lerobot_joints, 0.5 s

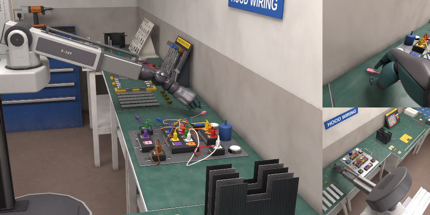R joints 0 71 162 -34 -23 96, 835 -15 46, 54 35 -76, 55 -84 0, 12, tips 15 26 122, 15 69 123, 6 37 87, -9 31 78, -18 32 70. Torso joints 698. Base. Camera 382 -1828 678, 14 93 -33, 99 -15 0
{"j1.pos": -0.1, "j2.pos": 71.0, "j3.pos": 162.1, "j4.pos": -34.0, "j5.pos": -23.4, "j6.pos": 96.2, "grip.pos": 13, "thumb_x.pos": 14.8, "thumb_y.pos": 25.7, "thumb_z.pos": 122.0, "index_x.pos": 15.0, "index_y.pos": 68.9, "index_z.pos": 122.9, "middle_x.pos": 6.2, "middle_y.pos": 36.7, "middle_z.pos": 86.8, "ring_x.pos": -8.5, "ring_y.pos": 31.1, "ring_z.pos": 78.0, "little_x.pos": -18.4, "little_y.pos": 31.8, "little_z.pos": 70.3, "t1.pos": 698.2, "forward.pos": 0.0, "left.pos": 0.0, "turn_left.pos": 0.0}

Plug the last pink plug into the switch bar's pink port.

{"j1.pos": 1.0, "j2.pos": 69.6, "j3.pos": 198.1, "j4.pos": -30.9, "j5.pos": -20.5, "j6.pos": 91.6, "grip.pos": 0, "thumb_x.pos": 16.4, "thumb_y.pos": 41.2, "thumb_z.pos": 118.1, "index_x.pos": 17.5, "index_y.pos": 53.9, "index_z.pos": 120.5, "middle_x.pos": 6.2, "middle_y.pos": 35.0, "middle_z.pos": 83.3, "ring_x.pos": -8.7, "ring_y.pos": 30.2, "ring_z.pos": 73.9, "little_x.pos": -17.1, "little_y.pos": 31.9, "little_z.pos": 67.1, "t1.pos": 698.2, "forward.pos": -0.1, "left.pos": 0.0, "turn_left.pos": 0.0}
